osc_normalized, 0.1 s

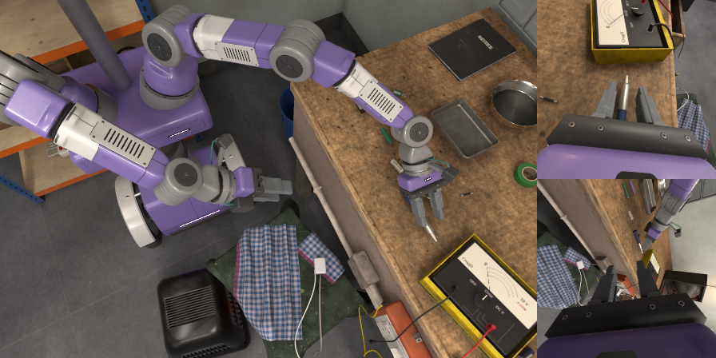R 479 251 197, 17 78 -60, 21 56 80, 36. L 630 573 51, 74 0 -67, 0 -100 0, 36. Camera 753 146 943, -38 12 -92, 39 92 -4

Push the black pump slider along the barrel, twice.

[0.000, 0.000, 0.000, 0.000, 0.000, 0.000, 0.23, -0.069, 0.000, 0.086, 0.000, 0.000, 0.000, 0.23]
